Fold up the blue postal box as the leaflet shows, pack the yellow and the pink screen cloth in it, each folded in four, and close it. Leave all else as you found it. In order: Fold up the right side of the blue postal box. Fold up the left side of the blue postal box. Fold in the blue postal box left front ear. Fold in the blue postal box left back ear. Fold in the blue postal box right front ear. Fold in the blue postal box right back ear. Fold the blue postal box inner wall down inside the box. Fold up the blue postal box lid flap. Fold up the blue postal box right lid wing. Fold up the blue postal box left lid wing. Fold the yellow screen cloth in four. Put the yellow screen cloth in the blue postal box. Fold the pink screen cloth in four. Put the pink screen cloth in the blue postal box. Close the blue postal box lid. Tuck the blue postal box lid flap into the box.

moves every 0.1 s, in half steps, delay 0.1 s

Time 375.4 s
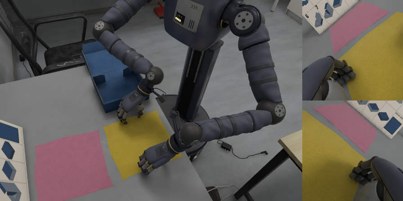C550 R493706392500600494412497453050t514514624i521579625m504579625r488580622l473582609e458646463 L514706343495600504595503530050t515486624i521420625m504420625r487420621l472419609e616657369

hold
hold
Rt501500501 Lt501499500
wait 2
Rt501505500i500495500m500495500r500495500l500495500 Lt501495500i500505500m500505500r500505500l500506500
R500506500 Lt500495500
Ri500495500m500495500r500495500l500495500 Li500505500m500505500r500505500l500506500
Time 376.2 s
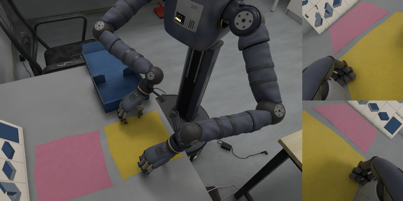C550 R493706392500600494412498453044t515516625i521575625m504576625r488576622l473578609e458646463 L514706343496600504595503530045t515484625i521424625m504424625r487424621l472424609e616657369

R498506499499502502500t500505500i500495500m500495500r500495500l500495500 Lt500495500i500504500m500505500r500504500l500506500
Rm500495500r500495500l500495500 Li500504500m500505500r500504500l500506500
R498508499t500505500i500496500m500495500r500495500l500495500 Lt500495500i500504500m500505500r500504500l500505500
Rt500505500i500496500m500495500r500495500l500495500 Lt500495500i500504500m500505500r500504500l501505500
Rt500506500i500496500m500495500r500495500l500495500 Lt500495500i500504500m500505500r500504500l501505500
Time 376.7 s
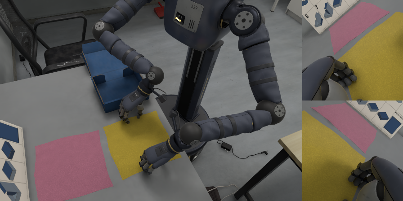C550 R493706392500600494411497454033t515520625i521569625m504568625r488568622l472570609e459647463 L514706343495600504595503530033t515480625i521431625m504432625r487430621l472432609e616657369

Rt500506500i500496500m500495500r500495500l500495500 Lt500495500i500504500m500505500r500504500l500505500
R496506500t500506500i500496500m500495500r500495500l500495500 Lt500494500i500504500m500505500r500504500l500504500
Rt500507500i500496500m500495500r500494500l500495500 Lt501494500i500504500m500505500r500504500l500504500
R498508499t500507500i500495500m500494500r500494500l500495500 Lt501494500i500504500m500505500r500504500l500505500
Rt500507500i500495500m500494500r500494500l500495500 L500506500t500494500i500504500m500505500r500504500l500504500
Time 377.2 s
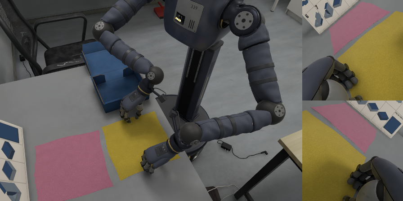C550 R493706392500600494411497454018t515528625i521562625m504560626r488559622l472562609e459647463 L514706343495600504595503530019t515472625i521437625m504440625r487437621l472440609e616657369

Rt500507500i500495500m500494500r500494500l500495500 Lt500494500i500504500m500505500r500504500l500505500
R496506498t500507500i500495500m500494500r500494500l500495500 Lt500494500i500504500m500505500r500504500l500505500
Rt500507500i500495500m500494500r500494500l500494500 Lt500494500i500504500m500505500r500504500l500505500
R497506501t500506500i500495500m500494500r500494500l501494500 Lt500494500i500504500m500505500r500504500l500505500
Rt500507499i500495500m500494499r500495499l501494500 Lt500494500i500504500m500505500r500504500l500505500
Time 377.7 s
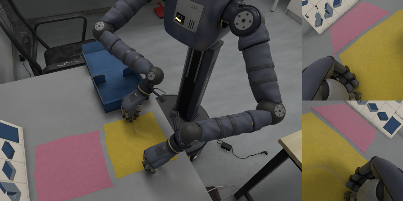C550 R493706392500600493411497454000t515537625i521554626m504551626r488549622l472552609e459647463 L514706343495600504595503530002t515463625i521444625m504448626r487444621l472448609e616657369

Rt500509499i500494499 Lt500494500i500505500m500505500r500504500
Rt500504499i500494499m500499499 L500508500t500492499i500505500m500505499r500504500
Rt500508498i500496499m500497499 Lt500493499i500505499r500504500
Rt501516494i499492497m501494497 Lt500493499i500505499m500501499r500505500
R498508499t502524490i498488495m501491496 Lt500496499r500505500
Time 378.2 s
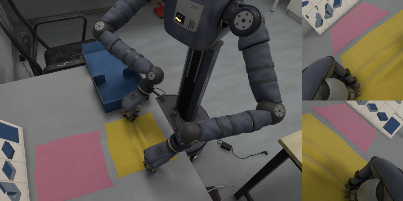C550 R493706392500600493411497454000t515538626i521551626m504550626r488547621l473549609e459647463 L514706343495600504595504530000t515460626i521449626m504450626r487451621l472451609e616658369

Rt503527489i498487495 Lt501489496i499504498m500504498
L501508498t502481492i499508496m501507497
Lt503475489i499511495m501508496
hold
Lt502477490
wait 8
L501510498
L501508498
hold
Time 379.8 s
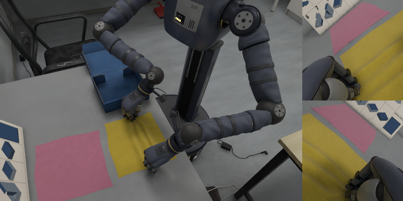C550 R493706392500600493411497454000t514539625i520551626m504549626r488547621l473549609e459647463 L514706343495600504595504530000t515458625i522450625m504451626r487453621l472451609e616658369

hold
R499510502
hold
R497508501
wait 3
Rt503522491i500491496m500495497r499503501l499502500 Lt502481492i498507497m501505498r500497501l499498501
Rt501504497i501506500m500509500r498515502l497512502 Lt501500498i500493500m500491500r499488502l497487502
Rt501483499i501520501m500523500r499526502l498524501 Lt500520500i500477501m500480500r498470502l499475501
Rt500475500i500527499m500527501r500527500l500525500 L500508500t500525501i501477501m500476501r499472500l501475500
Rt500472500i500526498m500522500r501516498 Lt500530500i499480500m500480500r501482498l502484499
R500506500t500478499i500513498m501518498r501508498l501510499 Lt500526499m501481499l502491498
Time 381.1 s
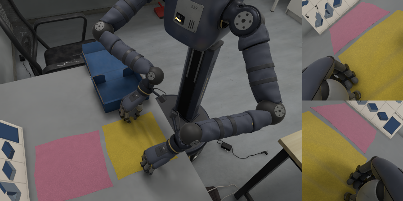C550 R493706392500600493411497454033t515524624i521574626m504572626r487575623l471575611e459647464 L514706343495600504595504530029t515473624i522428626m504429626r486424623l471425611e616658369

Rt500484499i500503500m501512498l502506499 Lt500520498m500491499
Rt500489499i500498501m500502500 Lt500513499i500498500m500498500r501499500l501497499
Rt500494500m499496501 Lm500503501
Rt500498500m499495501 Lt500503501
R500506500t500501501 Lt500496502i500504500r500505500l500505500
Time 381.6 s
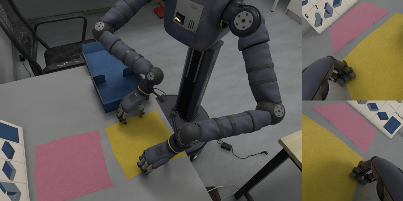C550 R493706392500600494411497454059t515506623i521579626m504581625r487580621l473582609e459647464 L514706343495600504595503530060t515496623i521421625m504420625r488420622l473418609e616658369

Rt500506501i500496500r500495500l500495500 L502508501t501484501i500509499m500502499
R500508500t500516500i500492499m500497500l500494500 Lt501475499i500513498m500505499r500505500l500505500
R500508500t501525498i500487498m501494499r500495500l500494500 Lt501476497i500511498m500506499r500504500l500504500
Ri500489498m501493499r500495500l500496500 Lt500503500i500491501m500498501r500495500l500495500
Rt500511499m500494500r500493500l500494500 Lt499513502l500494500
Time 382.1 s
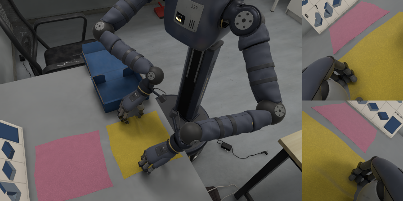C550 R493706392500600494411497454033t516524623i521568624m504576624r487574621l473576609e459647464 L514706343495600504595503530028t516472622i521434624m504425624r488427622l472425609e616658369

Rt500501500i500497500m500495500r500492500l500492500 Lt499517502m500495501
R500506500t499496501i500499501m500496501r500493500l500493500 Lt500514501l500498500
Rt499495501r500495500l500495500 Lt500511501
Rt499495502i500500501m500498501r500497500l500497500 Lt500508500
Rr500497500l500497500 Lm500501500
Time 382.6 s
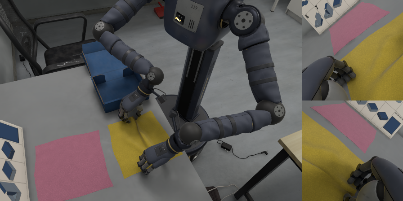C550 R492706392499600493411496454023t516529622i521564624m504569624r487564621l472566609e459647463 L514706343495600504595503530053t515489625i521421625m504420626r488420622l472418609e616657369

Lt501503500
Ri500499500m500498500r500498500l500497500 Lt501501500
Rr500498500
Ri500499500 Lt501499501
Rl500499500 L500508500
Ri500499500r500499500 Lt501498501
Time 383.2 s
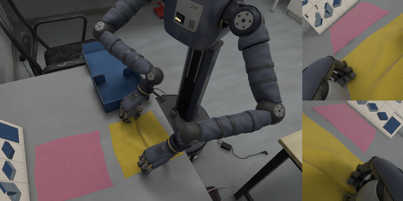C550 R493706392500600493411497454020t516529623i521563625m504566625r487560621l472561609e459647463 L514706343496600504595503530054t515490625i521421625m504421626r488420622l472418609e616657369

Lt501497500
hold
Lt501496500
Rm500499500 Lt501495500
R500504500 L500506500t501492500i500508500m500509500r500509500l500509500
R500500500t499496501i500502500m500501500r500504500l500504500 L500502500t500488500i500511500m500511500r500511500l500512500
R500494500t499497501i500505501m500502501r500508500l500508500 L501496498t500488500i500505500m500506500r500506500l500505500
R500488500i500505501r500508500l500508500 L500490500t500495500i500504500m500504500r500504500l500503500
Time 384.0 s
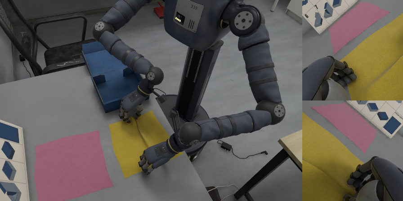C550 R493706392500600494411497454023t515527624i521563625m504566625r487561621l472564609e459647463 L514705343496600504595503530036t515481625i521430626m504430626r488429622l472428609e616657369

R500488500502496501500 L501488503500502500500t500498500i500501500m500501500r500503500l500503500
R501492498502492501500 L500494504498506499500t500495498i500505499m500503499r500508500l500508500
R502496496502490501500r500501500 L500498506498510499500t500498500i500501500m500501500r500501500l500501500
R502500494504490502500 L501500509498510499500t500499500r500498500
R503500493504490502500 L503500510496510498500
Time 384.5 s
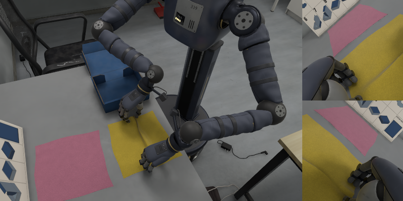C550 R493704392499600495414497449027t515525624i521567626m504567626r487568621l472570609e458645463 L514704344496600503597503525027t515474624i521433625m504433625r488434622l472432609e616656368

R506500491502490501500 L502500512496510498500
R505498493502490501500 L500500511498510499500
R503498493504490502500 L501500509498510499500
R502500494504492500500 L501500507498508499500
R502502496503494499500 L500502504498506499500
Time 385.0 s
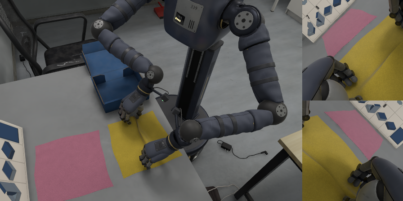C550 R494704390499600499419498441027t515525624i521567626m504567626r487568621l472570609e458643462 L514704346497600501599502516027t515475624i521432625m504432626r488432622l472430609e617656368

R500504500500496500500 L499506502498504499500
R499508502500498500500 L499508502
R500510500 L500508500
L500504500
hold
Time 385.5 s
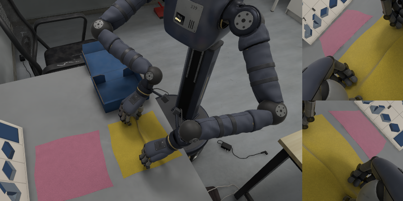C550 R494705389499600500421499439027t515525624i521567626m504567626r487568621l472570609e458644462 L514705347498600500599502513027t515475624i521432625m504432626r488432622l472430609e616656368

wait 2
R499502502 L500502500
R500506500 L500506500
R500510500 L500506500
R500510500 L500506500
R499512502 L500508500
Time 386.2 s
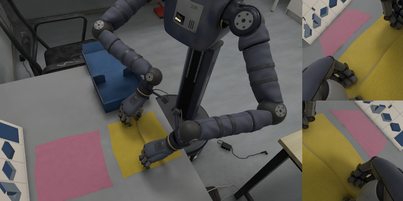C550 R494706389499600499421499439027t514526624i521567626m504567626r487568621l472570609e458645462 L514706347498600500599502514027t515474624i521432625m504432626r488432622l472430609e616656368

hold
R500510500m499501500 L500510500
Ri500500499
hold
R497508501t502499501
hold
R498510499
R498510499
Rm501500500
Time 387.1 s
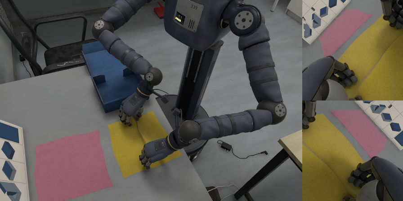C550 R494706389499600499421499439026t515526624i521568625m504568625r487568621l472570609e458645462 L514706347498600500599502514027t514474624i521432625m504432626r488432622l472430609e616656368

hold
Rt502498501 Lt501500501
hold
R498510499502500501500 L500508500502500496500
R498508499503500499500t502498500 L498508499502502494500t502500500
R498508499503500497500 L498508499502502494500
R498508499503502497500t502498500
hold
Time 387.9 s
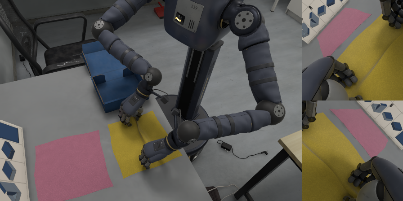C550 R494706389501600501421502439027t515525624i521567625m504568625r487568621l472570609e458645462 L514706347501600500599499513026t516474625i521433625m504433625r488432622l472430609e614656368

L501510498501500498500t499500500m499499500
Ri500501501m499501501 Lm499498500
R499510502
Rt500499500
Li500498500
R499510502
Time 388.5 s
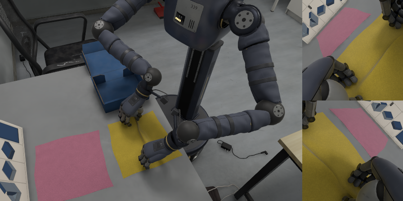C550 R494706389501600501421501439028t516525624i521567625m504567625r487568621l472570609e458645462 L514706347501600501599499513027t515474625i521433625m504432625r488432622l472430609e614656368

Rt499500500
Rt499496500i500506501m500506501r500504500l500505500 Lt500505500i500494501m501495501r500496500l501495500
Rt499486500i500517500m500516500r500512500l501511500 Lt499507500i500491501m501493501r500494500l501494500
Rt499478499i500525499m500523500r500513501l500517500 Lt499508500i500491501m501492501
Rt500486499i501524498m500522499r500513500 L500510500t500503500i500492501l500498500
Rt500496500i501517498m500516499 Lm500495500
Ri500505500 Lt500499499
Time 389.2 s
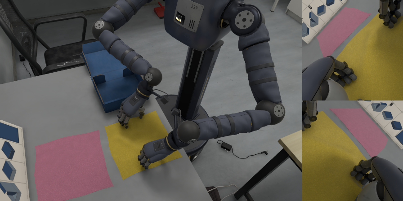C550 R494706389501600501421501439072t515506624i521595624m504591624r487586622l472588609e459645462 L514706347501600500599499513041t515481625i521426625m505425625r488426622l473424609e614656368

Rt500503500i500495501m500505501r500498500l501498500 Lm499498500
R498508499t500510500i500488502m500495502l501497500 Lt500499500m499500500
R498510499t501518499i500486501m500491501 Lm499501500
Rt501521498i499486500m500490501 Lm500502500
Rt501513498m500492500r500497500l500497500 Li501497500m500502501
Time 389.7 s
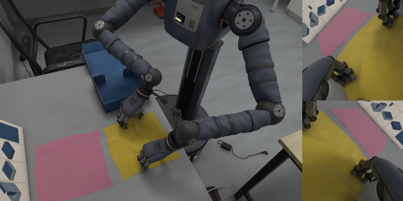C550 R494706389500600501420501439053t515519624i521585625m504588624r487584622l473585610e459645462 L514706347501600500599499513040t515480624i521426625m504424625r488426622l473424609e614656368

Rt500505499i500491499m500493500r500493500l500493500 Lm500502500
R501510503t499484502i501502501m500498501r500499500l499500500 Lm500502500
Rt499480502i501508501m500504501r500506500l500506500
Rt499483501i501510500 Li500498501
Rt500490500i500509500m500505501l500504499 Li500499501m500502501
